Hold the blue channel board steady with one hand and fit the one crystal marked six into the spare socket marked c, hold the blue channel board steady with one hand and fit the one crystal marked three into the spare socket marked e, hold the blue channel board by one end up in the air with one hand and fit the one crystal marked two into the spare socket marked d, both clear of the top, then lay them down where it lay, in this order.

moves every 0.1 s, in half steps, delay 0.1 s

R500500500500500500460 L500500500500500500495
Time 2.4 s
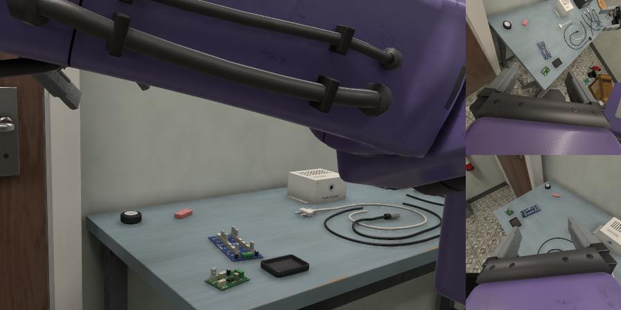C510 R571520478412548498494494600094e690501435 L461505399538564567592470475094e471485285

R496502497500500498460 L504502503
R491506495500500498460 L507506509498498502500
R483512489501498496478 L515516521494494501500
R478516486499498494500 L523528534490490502500
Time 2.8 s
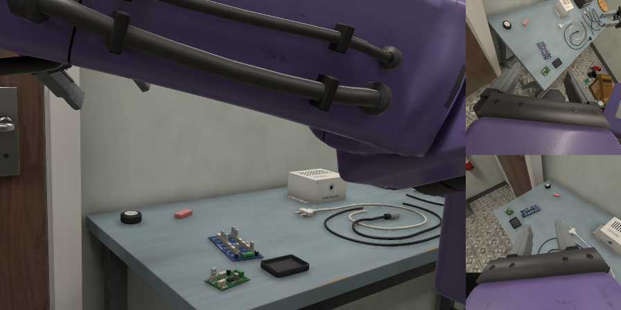C510 R570521478413549498494494600034e690500436 L462506400538564566592471476089e471484285

R472518484499496492500 L537542550485486504500
R470520481500498490500 L547554566483482505500
R467522479500496488500 L559566578479478507500
R461526476500496488500 L565574589476476509500
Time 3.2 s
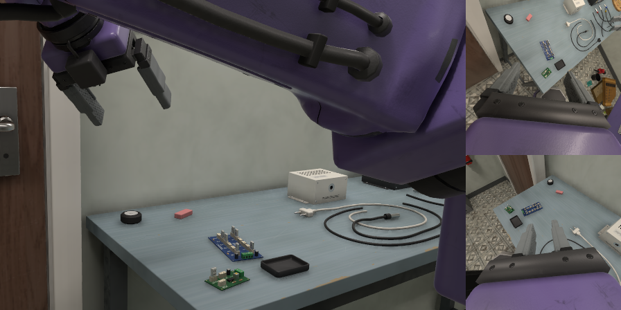C510 R566524475415553496492495600034e688496438 L468513408531571563595471486089e470479290

R456530473500496486500 L571578594474474510500
R452534472500496486500 L574580598474472510500
R448534470500496484500 L574580598476470510500
R446536467498494484500 L574580598478470511500
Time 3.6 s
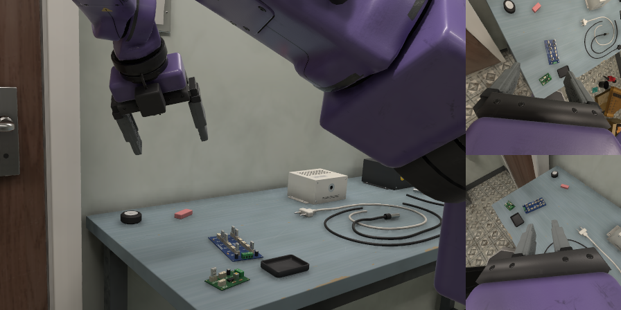C510 R558529470420559494489495599034e681488443 L479526423518581555597475504089e471465308

R447534465498494484500 L572580598478470513500
R447536465498494484500 L572580598478470513500
R448534468500496484500 L566578595478470513500
R450532470500496484500 L561580592476472510500
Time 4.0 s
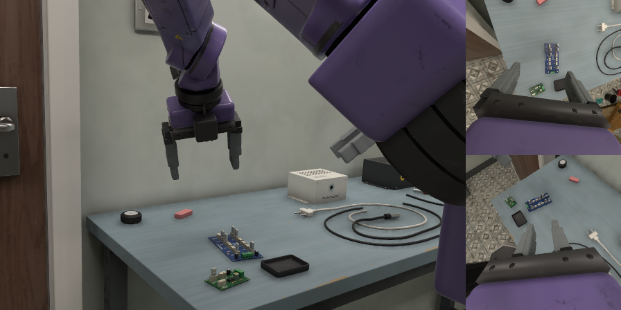C510 R549535465426567491485498599034e670479449 L491539439504589545596484524089e480455335

R456528473500496486500 L547582586474478508500
R460526474500496488500 L536584580469482505500
R465524478500496490500 L522582570465488501500
R469520481500496490500 L511578562464492497500
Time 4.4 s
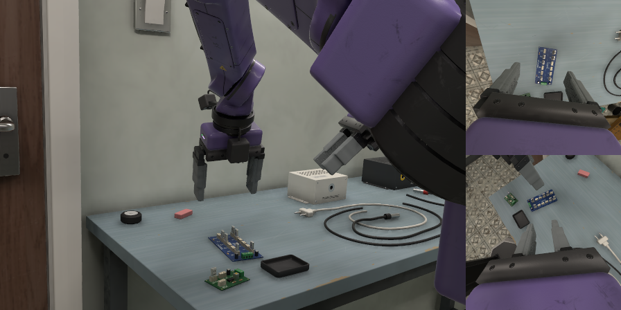C510 R542540460432573489483499599034e658473452 L499553453495595530592493538089e493460360

R474516484 L503570549466496495500
R480512487501498494500 L496558538471498493500
R483510489501498496500 L496544526477500494500
R489506492 L497528518484500496500
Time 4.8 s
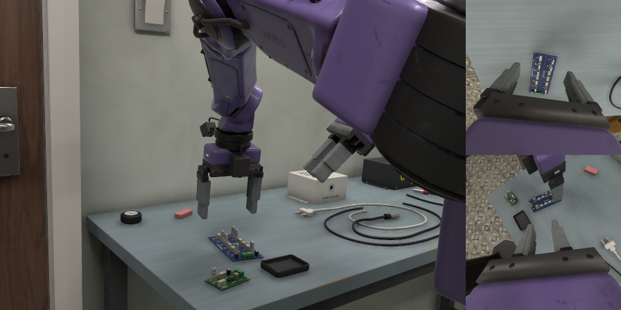C510 R537543458436576488481500598034e651471454 L499565461497599510591498541089e501477376

R493504493 L498516510
R496502497500500498500 L499508504496500499500
R498500498
L500500500
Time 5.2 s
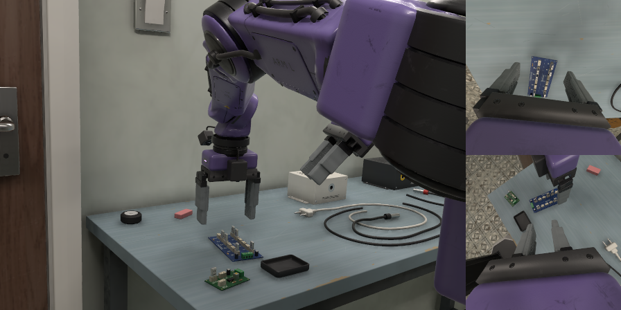C510 R536543457437577488481500598034e648470454 L499568463499600505591499541089e505486381

hold
hold
L500506500500500500494
L500512502498500500486
L500526502496500499500
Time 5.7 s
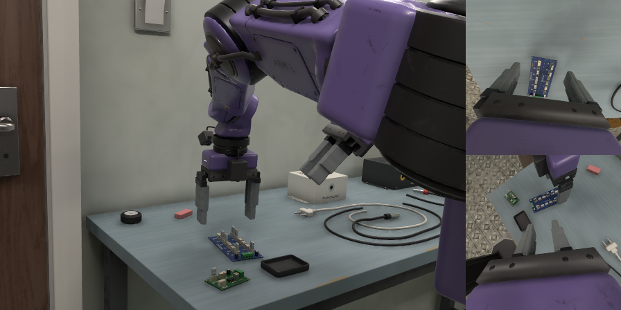C510 R536543457437577488481500598034e648470454 L499568463499600505591499541089e505486381

L501536504494500499493
L499542504494500499500
L501540504494500499500
L499530504
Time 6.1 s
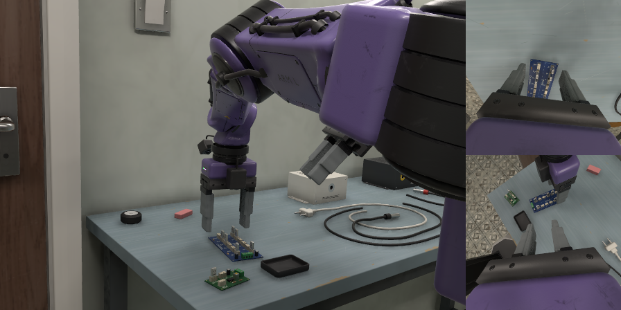C510 R536543457437577488481500598034e648470454 L499573464500600502591500541068e508492383

L500520502
L498512502
L500508500
L500506500
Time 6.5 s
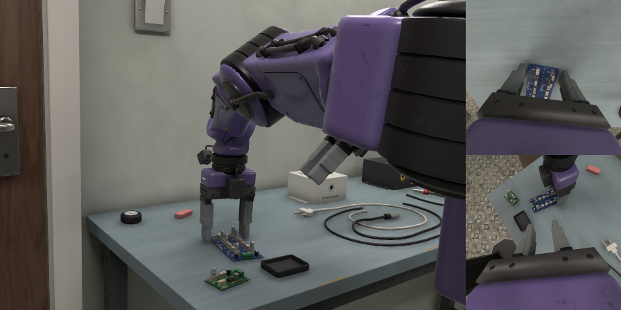C510 R536543457437577488481500598034e648470454 L499577464500600500591500541068e510498384

L500506500500500500497
L500506500
L500506500500500500497
hold
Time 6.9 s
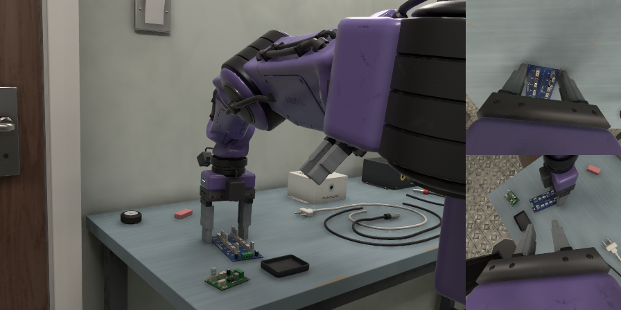C510 R536543457437577488481500598034e648470454 L499578464500600500591500541065e510499384

L500504500500500500497
hold
L500504500500500500490
L500504500500500500490
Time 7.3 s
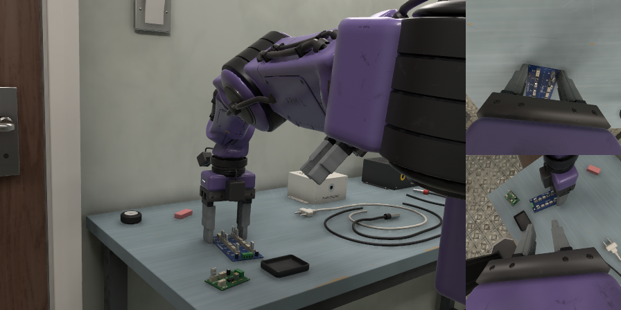C510 R536543457437577488481500598034e648470454 L499578464500600500591500541059e510499384

L500504500500500500490
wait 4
R494508499499500504500 L500500500
R486514498499500506500 L500492500
R480520497498500510500 L498480498500496500500
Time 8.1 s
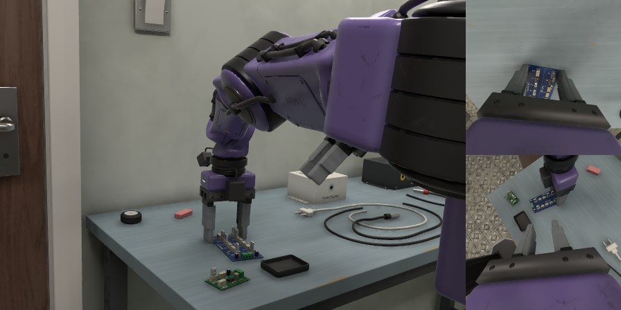C510 R536544457436576488481500598034e648470454 L499578464500600500591500541059e510499384

R476522496498500510500 L496466497500488500500
R477524494498500510500 L493456493500474500500
R477522494498500510500 L490456488500460500500
R477524494498500512500 L486466484500444500500
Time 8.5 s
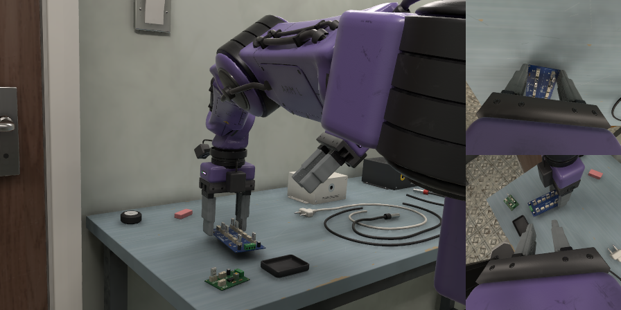C510 R532548456433573487481500598034e646473456 L498573464500600501587500549059e509495384

R477524494496500512500 L485478477500432498500e479456489
R475528494496500512500 L484488475500424498500
R471528493498500514500 L484494471500422500500
R471530493498500514500 L486498472498422500500
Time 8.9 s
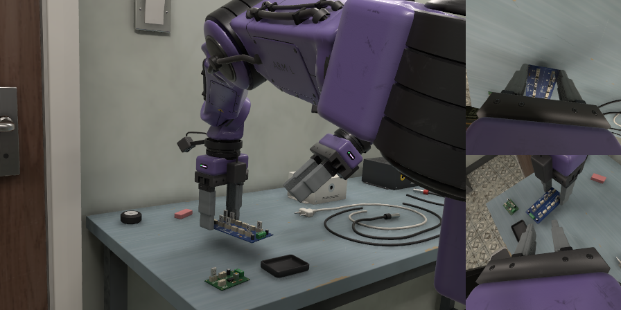C510 R528552456428568486481500598034e643478458 L496569461500600501563499578059e505488381

R471530493498500514497 L486500472498422500500
R472528496498500512497 L488500472500422498500
R473528494498500510500 L488504472500424500500
R475526494499502508500 L490514472500430500500
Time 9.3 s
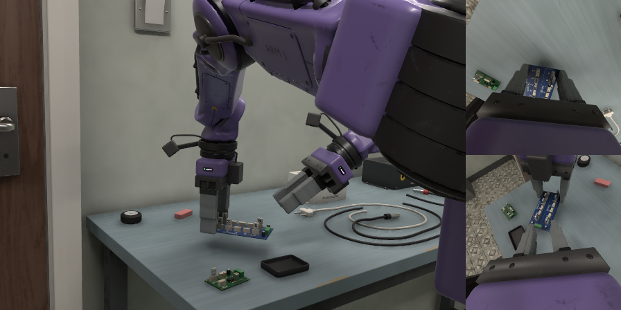C510 R523557455423562485480500598031e640484459 L494569456500600500523500597059e502483379

R475524494499502508500 L492526474498436500500
R477524494499500508500 L497536481500450500500
R478522497 L498538488500464500500
R481520495499500504500 L499532494500480500500e503510505
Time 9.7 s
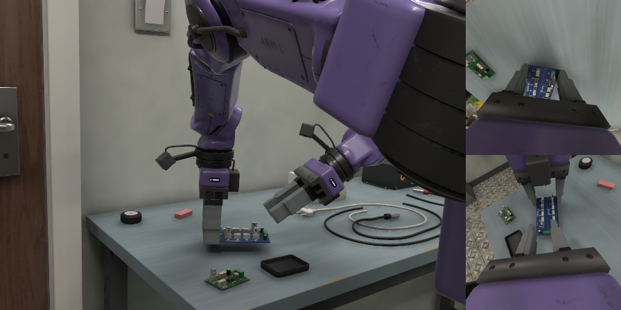C510 R518561454421559485481500598031e637489461 L492573452500600500487500599059e500481377

R482516497 L501522496
R484514496500500502500 L500514498
R486514496 L500508498
R488512498 L500506500
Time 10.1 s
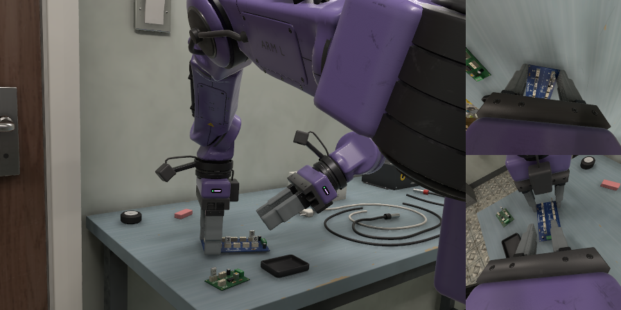C510 R515564453420558484481500598031e634493461 L492577451500600500481500598059e501482378

R490512498 L500506500
R492508499 L500506500
R494506497 L500506500
R494504499 L500508500
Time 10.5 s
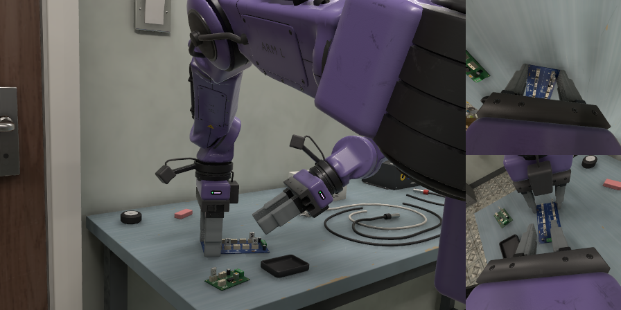C510 R514566453420558484481500598031e632495461 L492578451500600500481500598059e501483378

R496504499 L500510500
R496504501
hold
hold
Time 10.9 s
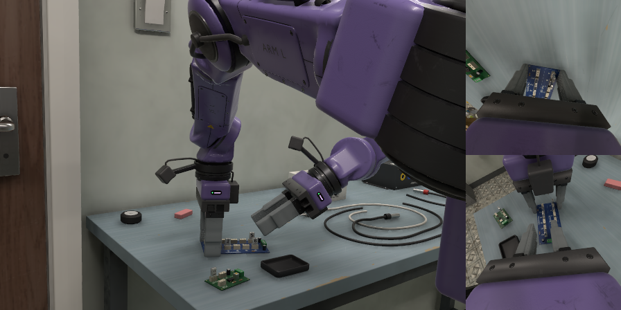C510 R513566453420558484481500598031e632495461 L492578451500600500481500598059e501483378

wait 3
R498504500500500500482
R496510499
R494518497498502500500
R492522497
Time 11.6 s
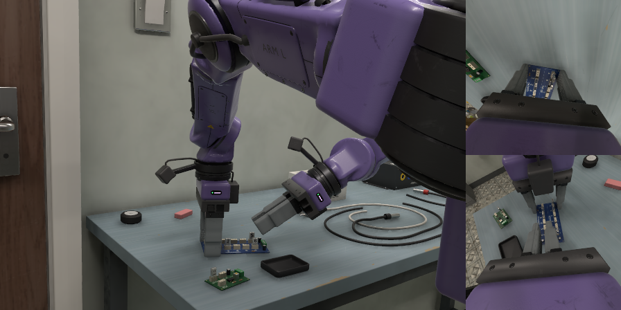C510 R513567452420558484481500598013e631495461 L492578451500600500481500598059e501483378

R492524499
R494522499
R496516501
R498510502
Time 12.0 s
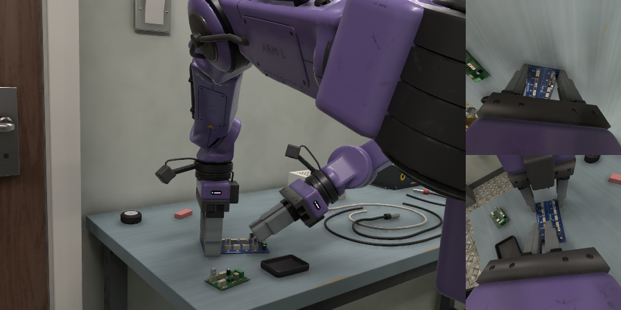C510 R512570452420558485482501598013e629498461 L492578451500600500481500598059e501483378

hold
R500504502
hold
R500502500500500500487
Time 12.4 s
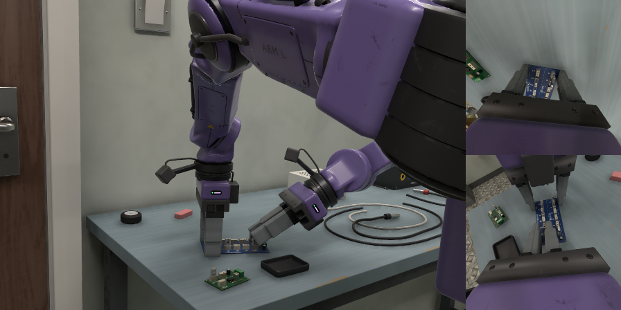C510 R512571452420557485481500598013e629499461 L492578451500600500481500598059e501483378

hold
hold
R498502500
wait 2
R498500500
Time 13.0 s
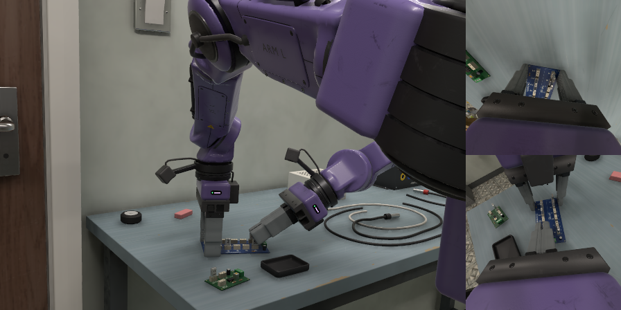C510 R512571452420557485482500598003e629499461 L492578451500600500482500598059e501483378

R498498500
R500494500
R500488500
R498484502
R491482503
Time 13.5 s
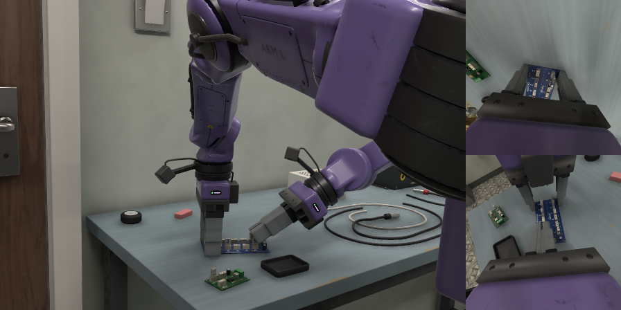C510 R512571452420558485482500598003e629498461 L492578451500600500482500598059e500483378

R481484505
R467490507
R452494509e462504494
R444498512e453510493
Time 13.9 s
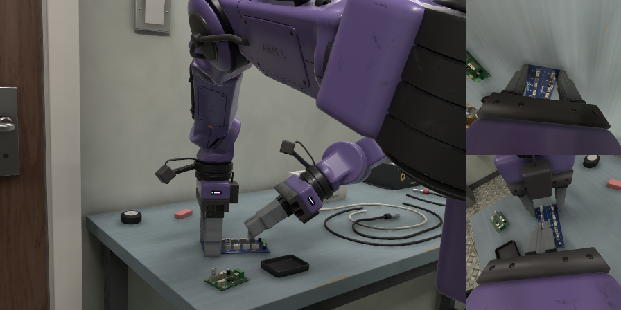C510 R509568453420557484481500598003e628497461 L492578451500600500482500598059e501483378

R447500516
R455504519
R467504519
R479508517
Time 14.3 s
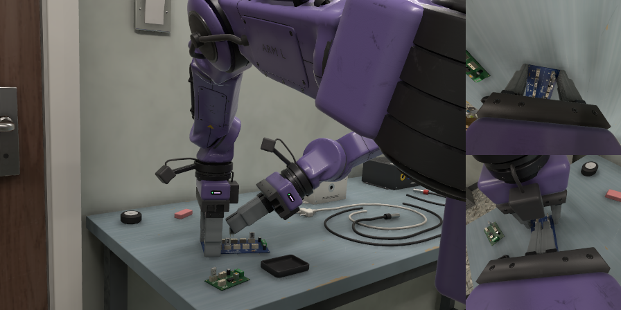C510 R500568455420558484481501598003e621500460 L492578451500600500482500598059e501483378

R490508513
R495508507
hold
hold
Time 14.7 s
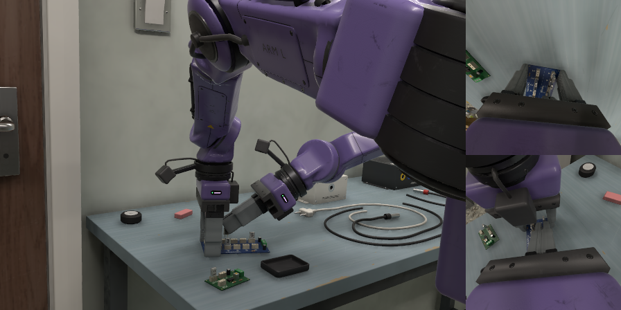C510 R498569457420557485481500598003e619503459 L492578451500600500482500598059e501483378

hold
R500502500
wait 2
R498504502
R498506502
R498510502
R500510500
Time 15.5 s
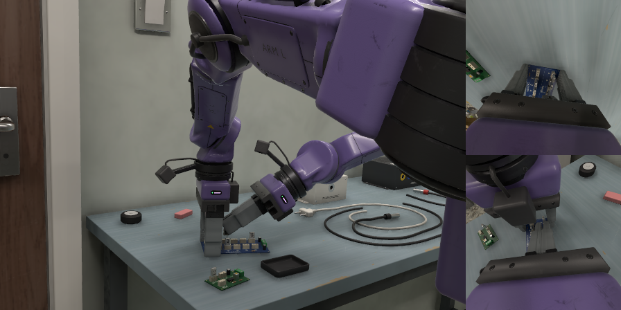C510 R498569457420557485481500598003e619503459 L492578451500600500482500598059e501483378

R500510500
R500510500
R500510500
R500510500
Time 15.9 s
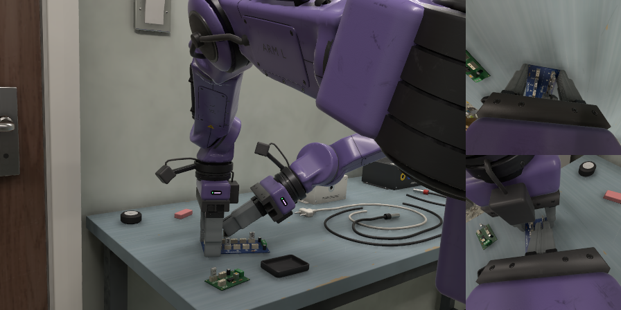C510 R498570457419557485482500598003e619504459 L492578451500600500482500598059e501483378

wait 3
R500508500
hold
R500510500
R500512500
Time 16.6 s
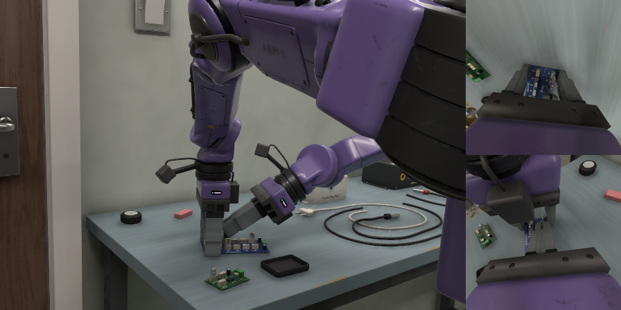C510 R498571457419557485482500598003e619505459 L492578451500600500482500598059e501483378

R500514500
hold
hold
hold
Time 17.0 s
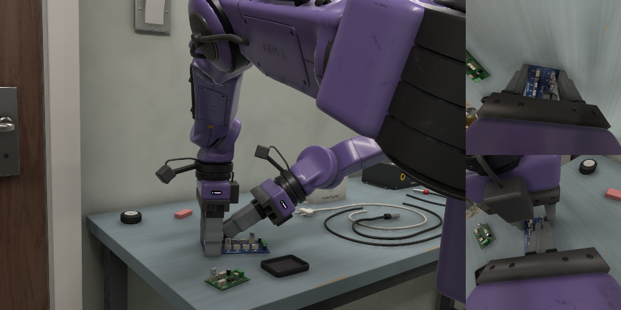C510 R498572457419557485482500598003e619506459 L492578451500600500482500598059e501483378

R500506500500500498510
R500504500
R498496502500500500500
R500494502
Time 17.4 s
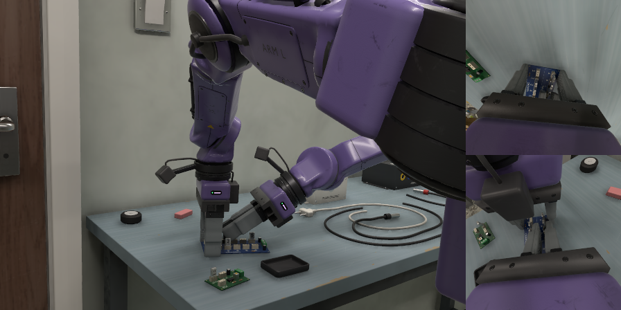C510 R498572457419557485482500598013e618506459 L492578451500600500482500598059e501483378

R500494502
R500490500
R499484496
R500480490
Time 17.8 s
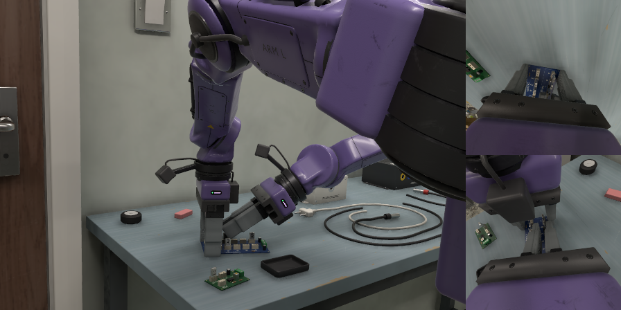C510 R498571457419557485482500598013e619505459 L492578451500600500482500598059e501483378

R499484478500500498500
R501492468
R500500464498500498500
R499508469
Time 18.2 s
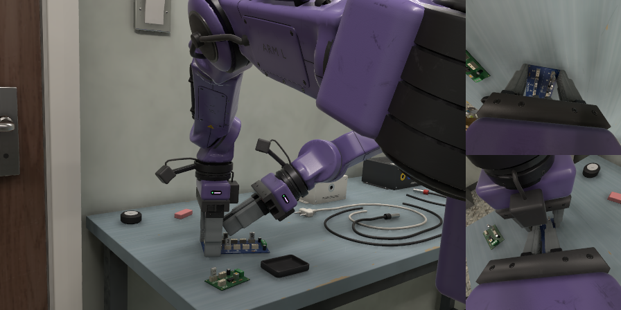C510 R499568453420558485482500598013e618500459 L492578451500600500481500598059e501483378

R499514482498500498500
R498518490
R498516498
R498514500
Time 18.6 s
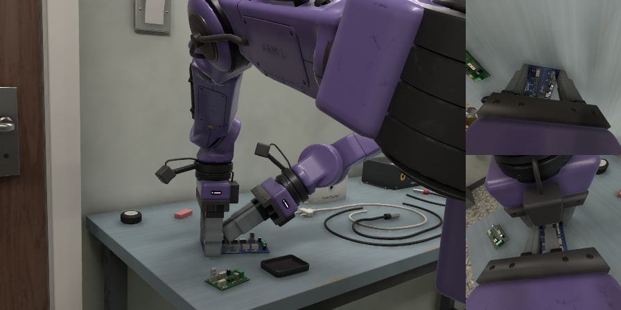C510 R498570450420558485482501598013e616498459 L492578451500600500481500598059e501483378

hold
hold
hold
R498500502500500500487
hold
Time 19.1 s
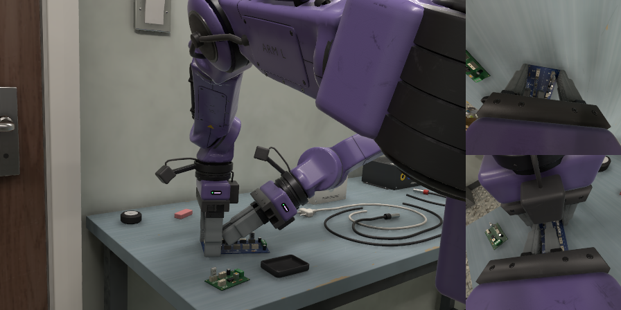C510 R498571449420558484482501598013e616499459 L492578451500600500482500598059e501483378

hold
hold
hold
hold
R500500500
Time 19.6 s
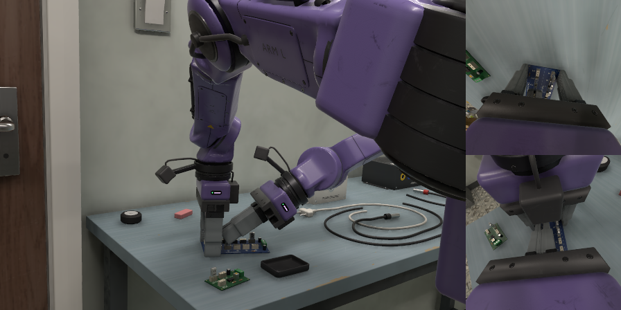C510 R498571450420558485482501598003e615499459 L492578451500600500482500598059e501483378

R500498500
R500494500
R500490500
R502486502
R503484505
R511488510
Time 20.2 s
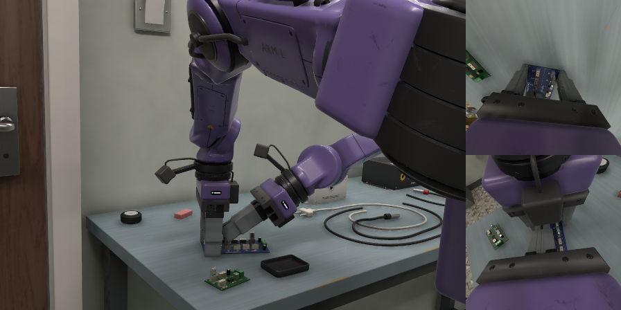C510 R498570450420558485482501598003e616498459 L492578451500600500482500598059e500483378

R518490517
R526494526
R532496531
R529500535
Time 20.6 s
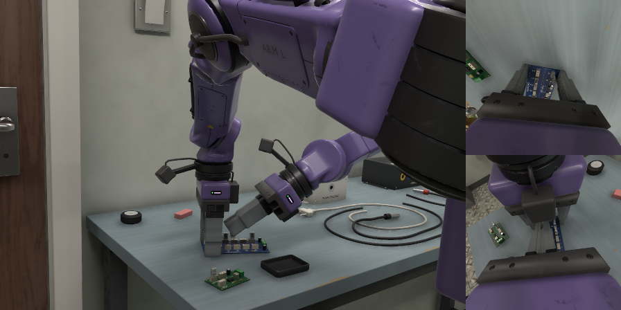C510 R501568452420558485482501598003e619497459 L492578451500600500482500598059e501483378

R523504532
R512508526
R505510519
R500508512
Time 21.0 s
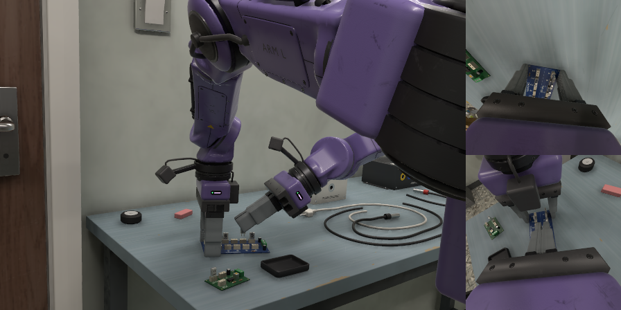C510 R505568457420558484481501598003e625500460 L492578451500600500482500598059e501483378

R499506506
R500504502
hold
hold
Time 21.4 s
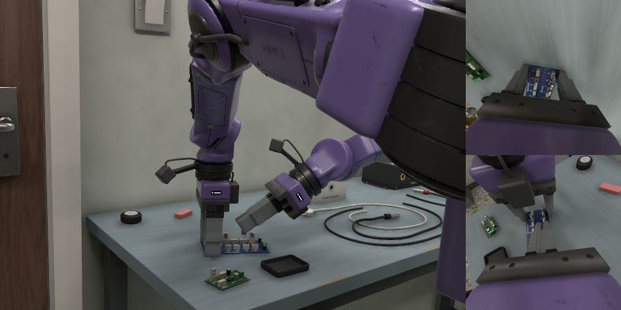C510 R506569458420558485482501598003e625502460 L492578451500600500482500598059e501483378

hold
hold
hold
R498502502
hold
hold
R498502502
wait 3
R498504502
R498506502
R498508502
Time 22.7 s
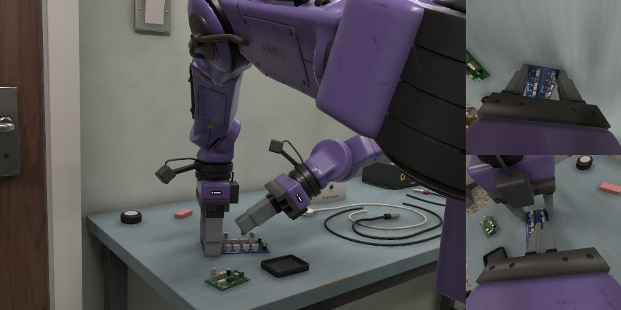C510 R505569458420558485482501598003e625502460 L492578451500600500482500598059e501483378

R500508502
R500510502
hold
R500508502
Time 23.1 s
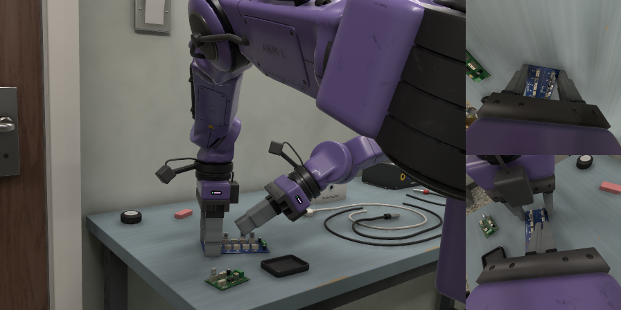C510 R505570458420558485482501598003e625503460 L492578451500600500482500598059e501483378

R498508502
hold
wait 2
R498506502
R498508502
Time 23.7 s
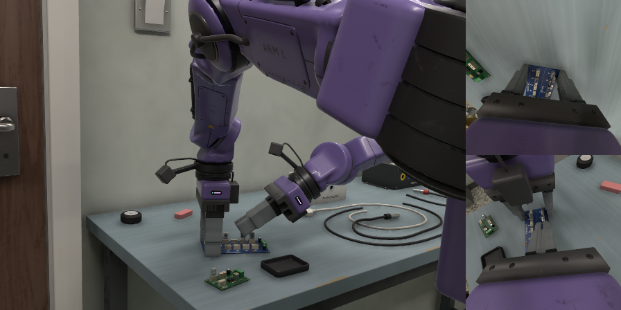C510 R505570458420558484482501598003e625504460 L492578451500600500482500598059e501483378

R498510502
R498512502
hold
R500512502
hold
